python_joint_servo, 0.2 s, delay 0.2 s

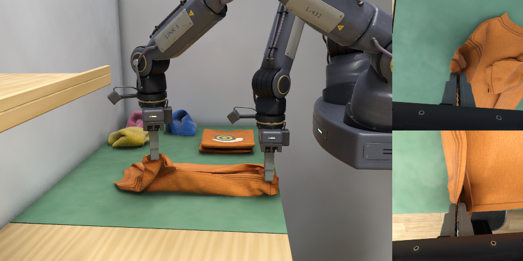R joints -60 70 -15 103 7 22 44, 305 120 833, 0 3 -100, 4 -100 -3, 2. L joints 4 59 14 75 -38 54 42, 578 154 892, 1 -3 -100, 24 -97 3, 3. Torso joints 586. Base. Camera 355 1081 1192, 13 -96 -25, -99 -12 -2
right.servo_j([-1.047, 1.214, -0.253, 1.803, 0.119, 0.391, 0.774])
right.gripper.move(0.002)
left.servo_j([0.075, 1.027, 0.241, 1.309, -0.672, 0.947, 0.732])
left.gripper.move(0.003)
torso.move(0.586)
base.move(0.000, 0.000, 0.000)

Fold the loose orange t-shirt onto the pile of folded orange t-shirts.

right.servo_j([-1.088, 1.256, -0.267, 1.732, 0.125, 0.461, 0.810])
right.gripper.move(0.000)
left.servo_j([0.161, 1.000, 0.221, 1.364, -0.650, 0.844, 0.878])
left.gripper.move(0.000)
